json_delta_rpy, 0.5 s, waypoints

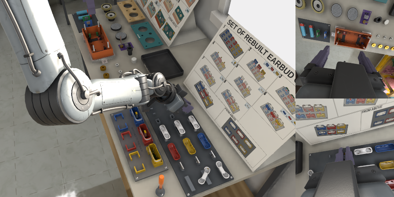R 439 -260 802, 65 0 -76, 0 -100 0, 10. L 240 270 945, 0 0 -100, 0 -100 0, 94. Base. Camera 87 -785 1552, 24 61 -75, 93 -36 0

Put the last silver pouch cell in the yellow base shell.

{"right": {"position": {"x": -20.2, "y": -14.4, "z": 40.8}, "grip": 0.07}}
